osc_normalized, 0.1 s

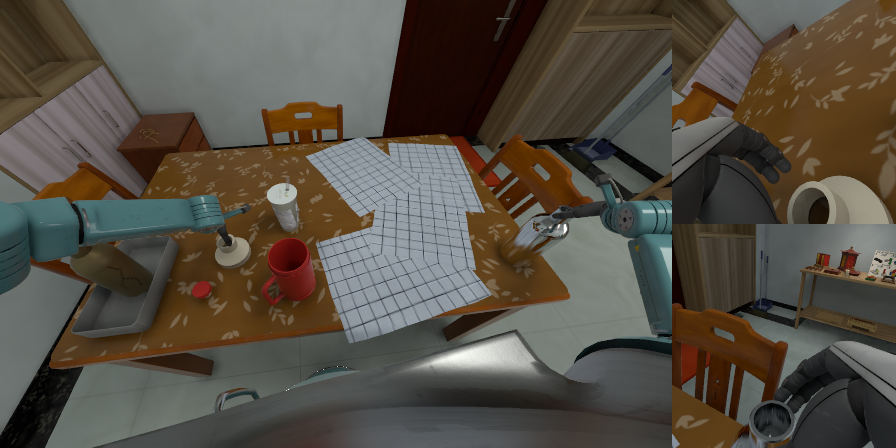R 353 -700 232, 57 1 -82, 2 -100 0, 46, tips 15 16 125, 21 77 125, 4 77 125. L 581 237 115, 0 0 -100, -82 -57 0, 63, tips 15 -7 125, 21 -86 126, 4 -86 125. Base. Head -13 52. Camera 116 -17 679, 60 -14 -79, -22 -97 0

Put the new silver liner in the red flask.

[0.005, 0.001, -0.005, 0.000, 0.000, 0.000, 0.21, 0.000, 0.008, 0.000, 0.000, -0.012, 0.000, 0.000, -0.012, 0.000, 0.000, 0.000, 0.000, 0.000, 0.000, 0.000, -0.32, 0.000, 0.000, 0.000, 0.000, 0.000, 0.000, 0.000, 0.000, 0.000, 0.000, 0.000, 0.000, 0.000, 0.000]
